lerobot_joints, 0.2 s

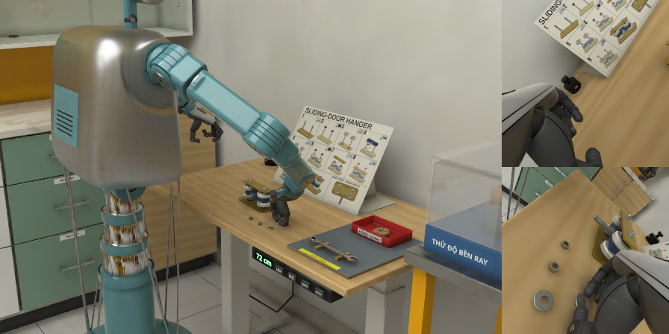R joints 42 58 -75 86 106 -36 -74, 388 -276 -4, 0 0 -100, 26 97 0, 8, tips 17 30 106, 18 61 107, 6 43 74. L joints 55 59 -78 125 28 -59 57, 427 194 141, 0 0 -100, -94 34 0, 27, tips 16 -18 106, 17 -76 107, 6 -44 74. Torso joints 323. Base. Camera -743 -1645 749, 57 76 -31, 80 -60 0
{"right_j1.pos": 41.6, "right_j2.pos": 57.8, "right_j3.pos": -75.0, "right_j4.pos": 85.7, "right_j5.pos": 105.6, "right_j6.pos": -35.7, "right_j7.pos": -74.4, "right_grip.pos": 8, "right_thumb_x.pos": 17.1, "right_thumb_y.pos": 29.7, "right_thumb_z.pos": 106.4, "right_index_x.pos": 18.0, "right_index_y.pos": 61.3, "right_index_z.pos": 107.5, "right_middle_x.pos": 6.2, "right_middle_y.pos": 43.3, "right_middle_z.pos": 74.1, "left_j1.pos": 54.9, "left_j2.pos": 58.9, "left_j3.pos": -77.9, "left_j4.pos": 125.0, "left_j5.pos": 28.5, "left_j6.pos": -58.5, "left_j7.pos": 56.6, "left_grip.pos": 28, "left_thumb_x.pos": 16.5, "left_thumb_y.pos": -18.0, "left_thumb_z.pos": 106.2, "left_index_x.pos": 16.5, "left_index_y.pos": -76.3, "left_index_z.pos": 107.5, "left_middle_x.pos": 6.4, "left_middle_y.pos": -43.6, "left_middle_z.pos": 74.0, "t1.pos": 323.0, "forward.pos": 0.0, "left.pos": 0.0, "turn_left.pos": 0.0}

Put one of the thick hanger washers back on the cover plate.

{"right_j1.pos": 41.6, "right_j2.pos": 57.9, "right_j3.pos": -75.1, "right_j4.pos": 85.8, "right_j5.pos": 105.5, "right_j6.pos": -35.7, "right_j7.pos": -74.2, "right_grip.pos": 0, "right_thumb_x.pos": 18.1, "right_thumb_y.pos": 33.1, "right_thumb_z.pos": 104.8, "right_index_x.pos": 18.9, "right_index_y.pos": 58.5, "right_index_z.pos": 105.9, "right_middle_x.pos": 6.2, "right_middle_y.pos": 43.3, "right_middle_z.pos": 71.5, "left_j1.pos": 54.9, "left_j2.pos": 58.9, "left_j3.pos": -77.9, "left_j4.pos": 125.0, "left_j5.pos": 28.5, "left_j6.pos": -58.6, "left_j7.pos": 56.6, "left_grip.pos": 28, "left_thumb_x.pos": 16.4, "left_thumb_y.pos": -18.0, "left_thumb_z.pos": 106.0, "left_index_x.pos": 16.2, "left_index_y.pos": -77.0, "left_index_z.pos": 107.6, "left_middle_x.pos": 6.4, "left_middle_y.pos": -43.7, "left_middle_z.pos": 73.7, "t1.pos": 322.9, "forward.pos": 0.0, "left.pos": 0.0, "turn_left.pos": 0.0}
